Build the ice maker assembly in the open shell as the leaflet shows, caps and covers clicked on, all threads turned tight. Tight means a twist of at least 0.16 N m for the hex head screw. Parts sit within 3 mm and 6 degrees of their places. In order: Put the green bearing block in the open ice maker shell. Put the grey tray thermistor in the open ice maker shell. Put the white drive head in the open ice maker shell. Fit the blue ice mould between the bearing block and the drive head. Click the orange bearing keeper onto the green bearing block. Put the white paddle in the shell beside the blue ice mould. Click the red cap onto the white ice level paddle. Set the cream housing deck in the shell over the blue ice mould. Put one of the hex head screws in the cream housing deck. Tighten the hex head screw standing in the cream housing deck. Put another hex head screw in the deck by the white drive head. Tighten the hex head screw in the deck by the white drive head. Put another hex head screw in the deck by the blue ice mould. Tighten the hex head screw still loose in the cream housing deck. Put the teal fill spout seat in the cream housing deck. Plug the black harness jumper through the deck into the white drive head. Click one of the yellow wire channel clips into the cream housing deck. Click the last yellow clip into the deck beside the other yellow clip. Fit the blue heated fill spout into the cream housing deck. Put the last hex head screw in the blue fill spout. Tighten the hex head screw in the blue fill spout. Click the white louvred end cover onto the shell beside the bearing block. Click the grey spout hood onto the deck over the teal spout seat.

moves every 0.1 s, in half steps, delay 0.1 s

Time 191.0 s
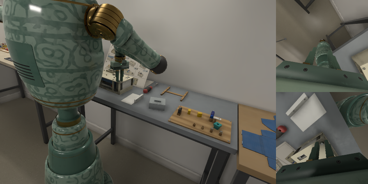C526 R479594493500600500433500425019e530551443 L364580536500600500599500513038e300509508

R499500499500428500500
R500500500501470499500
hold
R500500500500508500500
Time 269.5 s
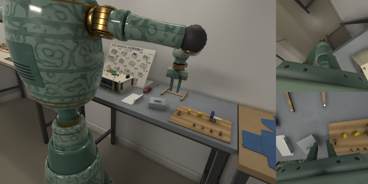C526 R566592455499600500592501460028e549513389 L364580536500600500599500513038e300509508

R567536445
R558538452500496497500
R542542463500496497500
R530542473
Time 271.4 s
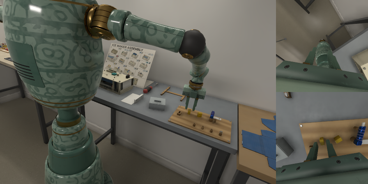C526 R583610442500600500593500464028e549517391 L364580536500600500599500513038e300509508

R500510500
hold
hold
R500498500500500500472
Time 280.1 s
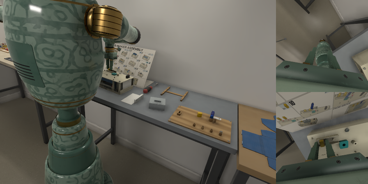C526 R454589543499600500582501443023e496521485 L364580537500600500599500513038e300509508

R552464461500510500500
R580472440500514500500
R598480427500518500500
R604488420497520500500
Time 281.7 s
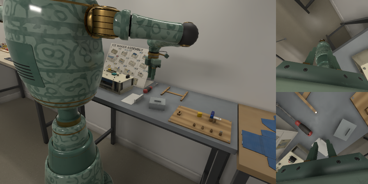C526 R533584482499600501542501409028e552511415 L364580536500600500599500513038e300509508

R603512421499520499500
R603514421499520499500
R603514421499520499500
R600518421500520500500
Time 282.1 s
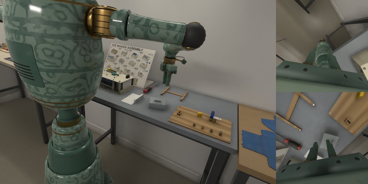C526 R555586466500600500528500404028e551511397 L364580536500600500599500513038e300509508

R602520422500520500500
R599524423499520499500
R595526427499520499500
R587530433499518499500
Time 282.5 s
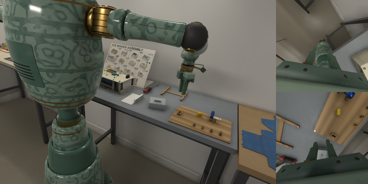C526 R578592448499600500512500401028e549511388 L364580536500600500599500513038e300509508

R580532440499516499500
R569536449500512497500
R556538457501510499500
R543542466501508499500
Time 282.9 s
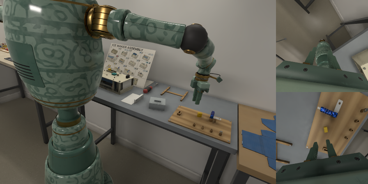C526 R592600438500600500503500400028e549513389 L364580536500600500599500513038e300509508

R532542478499506499500
R518536487499504499500
R508526494
hold
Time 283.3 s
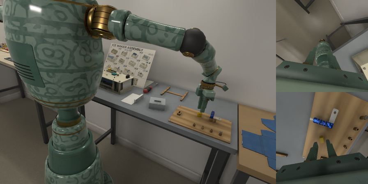C526 R595606435500600500501500400028e549516392 L364580537500600500599500513038e300509508

R500504500
hold
hold
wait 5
R500508503503500500500
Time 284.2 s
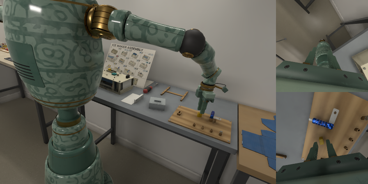C526 R595607435500600500501500400028e550516393 L364580536500600500599500513038e300509508

R500518503
R500522503e503502517
R500520500e502504513
R501510501e500506506
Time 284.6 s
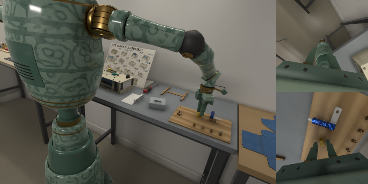C526 R595611436500600501501501400028e550517395 L364580537500600500599500513038e300509508

Re500502503
hold
R499498499500502500472
R499500499
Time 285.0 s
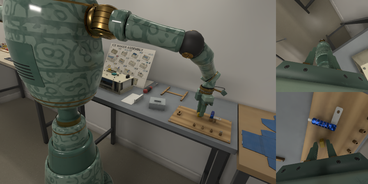C526 R595612436500600501500501400013e550517395 L364580536500600500599500513038e300508508

R500500500500500500500
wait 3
R500486500
R494472503
R477452516500496500500
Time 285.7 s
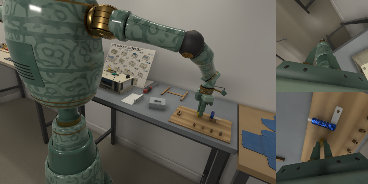C526 R595610436500600501500501400013e550516394 L364580536500600500599500513038e300508508

R456440533500490500500
R433436552500486500500
R413442564500482503500
R402450573500480503500
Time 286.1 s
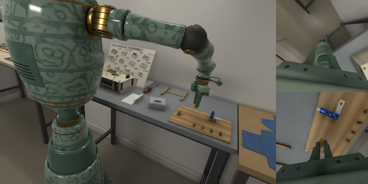C526 R585598444501600501508501400013e549511389 L364580536500600500599500513038e300508508

R400456576499480501500
R398462578500478500500
R397466579501478501500
R397470579500478503500
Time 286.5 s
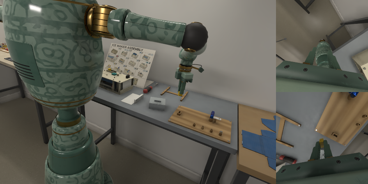C526 R564589460501600501523501403013e550511393 L364580536500600500599500513038e300508508

R397474579499478501500e513496569
R394476579500478500500
R394476579500478500500
R395480578501478501500
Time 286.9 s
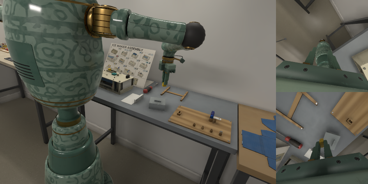C526 R542584476501600501538500408013e552511409 L364580537500600500599500513038e300508508

R397482579501478501500
R397482579500480500500
R394484579500478500500
R394486579500478500500
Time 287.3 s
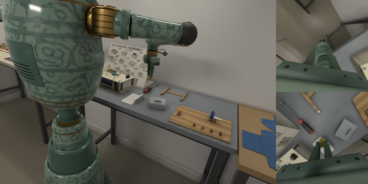C526 R521580493501600501552500414013e550511431 L364580536500600500599500513038e300508508

R396488580501478501500
R397490579501478501500
R395492578501478501500
R395496578500478500500
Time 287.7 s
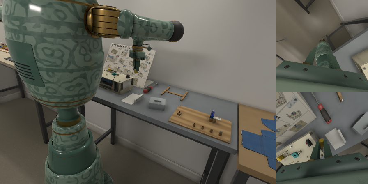C526 R499578509500600500565500424013e539510455 L364580537500600500599500513038e300508508

R398498578500480500500
R407502572501480501500
R413504564501482501500
R426508557501484501500
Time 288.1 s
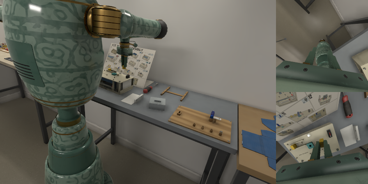C526 R476578526500600499576499435013e523512473 L364580537500600500599500513038e300508508

R434512551503486500500
R446518543503488500500
R457522534501490501500
R474524522501494501500
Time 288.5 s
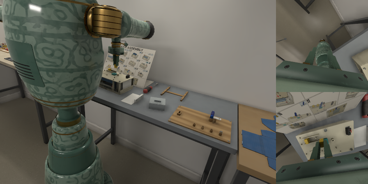C526 R465581535500600500581500442013e509515481 L364580537500600500599500513038e300508508

R488522510
R497512503
hold
hold
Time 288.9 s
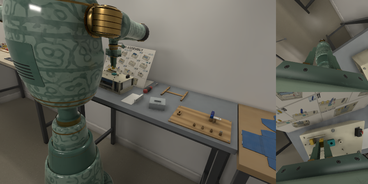C526 R462584537500600500582500443013e507517482 L364580537500600500599500513038e300508508

hold
hold
R500500500
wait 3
R500508500
R500516500499500501500
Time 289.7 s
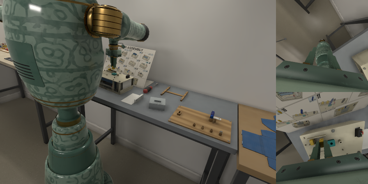C526 R462585537500600500582500443013e507518482 L364580537500600500599500513038e300508508

R500520500
R499520499
R499518499
R499516499
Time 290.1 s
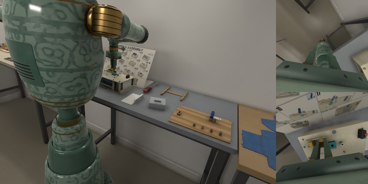C526 R462589537499600500582500443013e506520481 L364580537500600500599500513038e300508508

hold
R500502500
hold
hold
R500506500
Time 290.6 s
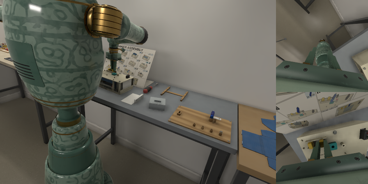C526 R462590537499600500582501443013e506521481 L364580537500600500599500513038e300508508

R500512500
R500516500
R500520500
R500528500499500501500
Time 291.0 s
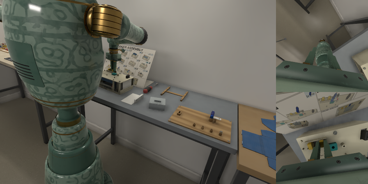C526 R462591537499600500582501443013e505522481 L364580536500600500599500513038e300508508

R500532500
R500532500
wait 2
R500526500
R500518500
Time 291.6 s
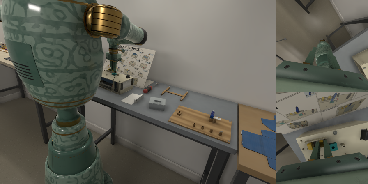C526 R462592537499600500582501443013e505522481 L364580536500600500599500513038e300508508

R500514500
R500508500
R500506500
R500502500
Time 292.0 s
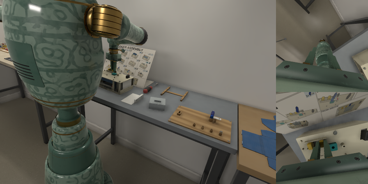C526 R462592537499600500582501443013e505522481 L364580536500600500599500513038e300508508

R500498500
R500496500
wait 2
R500498500
R500500500500500500510
hold
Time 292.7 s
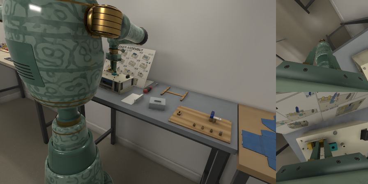C526 R462592537499600500582501443014e506522481 L364580536500600500599500513038e300508508

hold
hold
R499498499
R499486499
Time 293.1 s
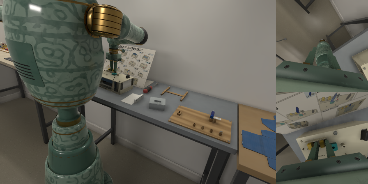C526 R462592537499600500582501443023e506522481 L364580537500600500599500513038e300508508

R504474496
R529468478
R556470457
R582476437499498501500
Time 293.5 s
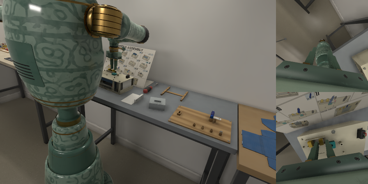C526 R466587534499600500582501443023e513518478 L364580537500600500599500513038e300508508

R599484425
R604492420
R606496418499498499507
R606498418
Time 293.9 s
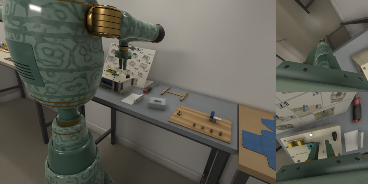C526 R485583520499600500583501444023e533515462 L364580537500600500599500513038e300508508

R606500418
R606502418
R606502418497498500500
R606504418
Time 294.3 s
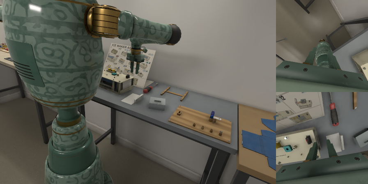C526 R507583503499600500584501445030e546514440 L364580537500600500599500513038e300508508

R604506417
R604506417499498499500
R606506418
R604508420
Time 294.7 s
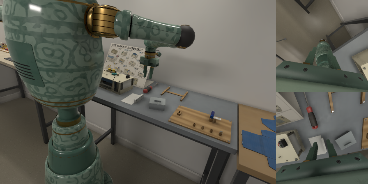C526 R529584486499600500585501447030e552513417 L364580536500600500599500513038e300508508

R604508420
R604510420500498500500
R604510420
R603512421
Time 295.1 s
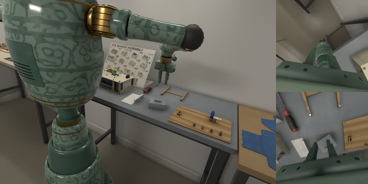C526 R551586470499600500585501447030e551512398 L364580536500600500599500513038e300508508

R603512421499498499500
R603516421
R603516421
R600518421500498497500
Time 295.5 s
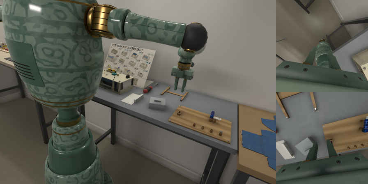C526 R572589453499600500586501448030e549511389 L364580536500600500599500513038e300508508

R599520423
R592522430
R582524437500498500500
R570524448
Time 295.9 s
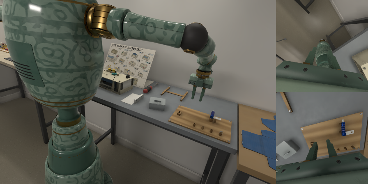C526 R594594436499600500586501449030e548512388 L364580536500600500599500513038e300508508

R562526454
R551530463
R540532472
R525528482
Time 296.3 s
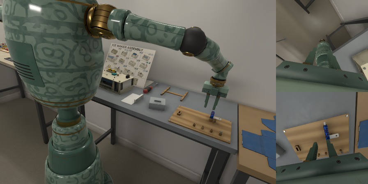C526 R606600427499600500586501449030e549516393 L364580536500600500599500513038e300508508

R512522492
R504512498
hold
hold
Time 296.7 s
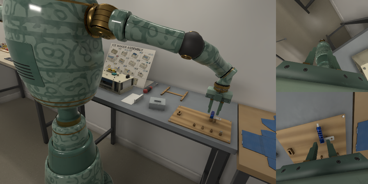C526 R607603426500600500586500450030e550518395 L364580536500600500599500513038e300508508

hold
hold
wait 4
R500510500501498499500
R500520500
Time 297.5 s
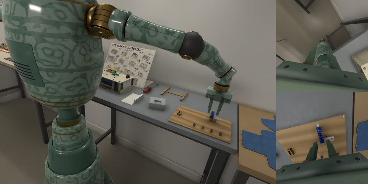C526 R607605426500600501587500450030e550518395 L364580536500600500599500513038e300508508

R500524500
R500518500
R499510499
hold
